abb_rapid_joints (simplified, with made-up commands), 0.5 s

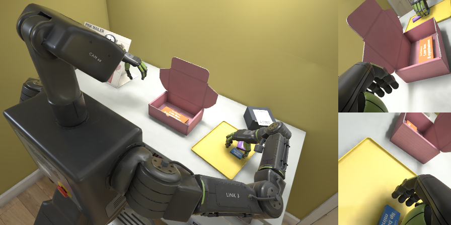R joints 54 44 -46 63 96 -82 -75, 537 -295 850, 0 1 -100, 14 99 1, 66, tips 14 6 124, 21 87 126, 4 88 126, -12 88 122, -27 86 110. L joints 59 55 -44 73 108 -75 -57, 550 317 968, 9 -19 -98, -43 88 -21, 52, tips 15 -13 124, 21 -80 125, 4 -80 125, -13 -81 122, -27 -83 109. Torso joints 409. Base. Camera -123 -347 1565, 62 41 -67, 59 -80 7
T_ROB_R: MoveAbsJ [54.3,43.8,-45.8,63.1,95.7,-82.4,-74.7], v10, fine, tool0;
T_ROB_R: g_MoveTo 66.5;
T_ROB_R: Set_thumb [14.5,6.0,124.5];
T_ROB_R: Set_index [21.2,87.4,125.6];
T_ROB_R: Set_middle [4.0,87.6,125.6];
T_ROB_R: Set_ring [-12.3,87.8,121.5];
T_ROB_R: Set_little [-27.0,86.4,110.0];
T_ROB_L: MoveAbsJ [58.8,55.3,-43.6,72.7,107.9,-74.9,-57.0], v10, fine, tool0;
T_ROB_L: g_MoveTo 51.7;
T_ROB_L: Set_thumb [14.8,-13.5,124.2];
T_ROB_L: Set_index [21.3,-80.1,125.4];
T_ROB_L: Set_middle [4.4,-80.3,125.4];
T_ROB_L: Set_ring [-12.5,-80.7,122.0];
T_ROB_L: Set_little [-27.4,-83.0,109.4];
Set_torso [408.9];
Set_base [0.0,0.0,0.0];

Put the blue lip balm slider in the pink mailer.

T_ROB_R: MoveAbsJ [53.4,43.0,-45.8,61.8,95.3,-81.3,-76.0], v30, fine, tool0;
T_ROB_R: g_MoveTo 66.2;
T_ROB_R: Set_thumb [14.5,6.2,124.5];
T_ROB_R: Set_index [21.1,87.3,125.6];
T_ROB_R: Set_middle [4.0,87.5,125.6];
T_ROB_R: Set_ring [-12.3,88.7,121.5];
T_ROB_R: Set_little [-27.6,89.5,109.5];
T_ROB_L: Set_thumb [14.9,-13.2,124.2];
T_ROB_L: Set_index [21.3,-80.3,125.4];
T_ROB_L: Set_ring [-12.5,-80.9,122.0];
T_ROB_L: Set_little [-27.3,-83.2,109.4];
